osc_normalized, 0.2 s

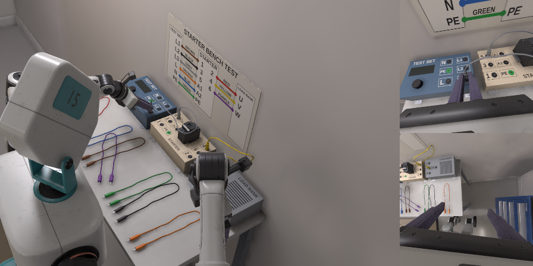R 384 -217 404, 22 17 -96, -13 -97 -20, 128. L 591 542 105, 71 5 -70, 7 -100 0, 13. Base. Camera -58 -731 1309, 43 59 -68, 85 -51 10

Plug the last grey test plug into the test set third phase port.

[0.000, 0.000, 0.000, 0.000, 0.000, 0.000, -1.00, -0.002, 0.004, -0.021, 0.000, 0.000, 0.000, 1.00, 0.000, 0.000, 0.000]
